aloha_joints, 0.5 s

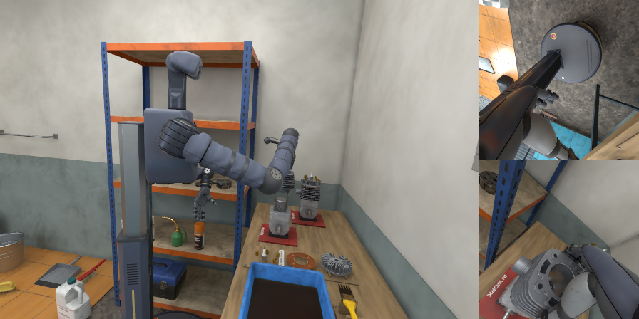R joints 64 4 -49 82 61 -83 -12, 556 91 334, 0 -1 -100, 33 94 -1, 96, tips 19 -10 123, 21 114 119, 4 112 124, -13 112 119, -28 105 102. L joints -39 14 9 136 54 -102 136, 200 150 119, 26 -88 -40, 57 -20 80, 96, tips 15 12 123, 21 -106 124, 4 -106 125, -13 -107 122, -28 -104 102. Torso joints 827. Base. Camera 116 -969 602, 20 96 -18, 98 -19 5
[-0.673, 0.245, 0.159, 2.370, 0.938, -1.776, 2.372, 1.00, 0.015, 0.012, 0.123, 0.021, -0.106, 0.124, 0.004, -0.106, 0.125, -0.013, -0.107, 0.122, -0.028, -0.104, 0.102, 1.109, 0.076, -0.863, 1.425, 1.063, -1.456, -0.205, 1.00, 0.019, -0.010, 0.123, 0.021, 0.114, 0.119, 0.004, 0.112, 0.124, -0.013, 0.112, 0.119, -0.028, 0.105, 0.102, 0.827, 0.000, 0.000, 0.000]

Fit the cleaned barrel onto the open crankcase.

[-0.680, 0.244, 0.160, 2.373, 0.936, -1.772, 2.368, 1.00, 0.015, 0.012, 0.123, 0.021, -0.106, 0.124, 0.004, -0.106, 0.125, -0.013, -0.107, 0.122, -0.028, -0.104, 0.102, 1.109, 0.076, -0.860, 1.432, 1.064, -1.455, -0.199, 0.97, 0.017, 0.034, 0.123, 0.021, 0.088, 0.125, 0.004, 0.093, 0.126, -0.012, 0.105, 0.121, -0.028, 0.105, 0.102, 0.828, 0.000, 0.000, 0.000]
